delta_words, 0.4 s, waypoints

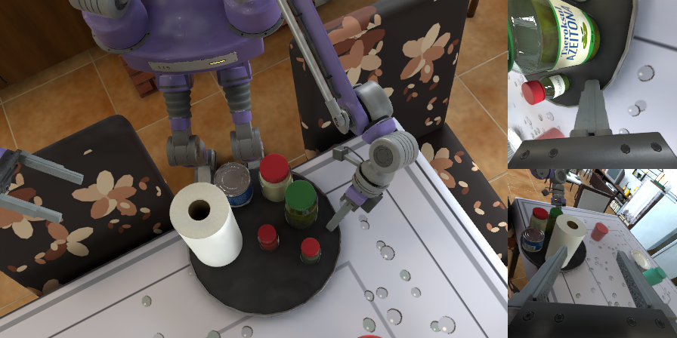R -396 789 316, 90 35 -26, -11 -40 -91, 80. L 66 1090 349, -45 84 -30, 54 53 66, 0. Camera 1133, -9 91 41, 100 10 0

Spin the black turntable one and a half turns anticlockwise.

R right 0 L left 41 down 4 away 89 tipaway 5 cw 7 tipright 8
